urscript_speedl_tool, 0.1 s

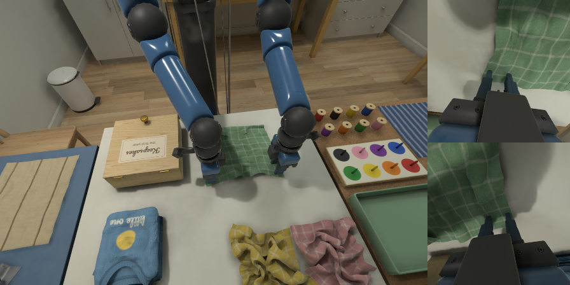R -32 595 295, 1 100 0, 12 0 -99, 30. L 191 595 323, 0 100 0, -12 0 99, 30. Base. Camera 609, -3 81 58, 100 4 0

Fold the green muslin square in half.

speedl(in_tool([-0.036, 0.001, 0.000, 0.00, 0.00, 0.00]), a=5) # right
rq_move(174) # right
speedl(in_tool([-0.018, 0.003, 0.000, 0.00, 0.00, 0.00]), a=5) # left
rq_move(175) # left
set_base([0.000, 0.000, 0.00])
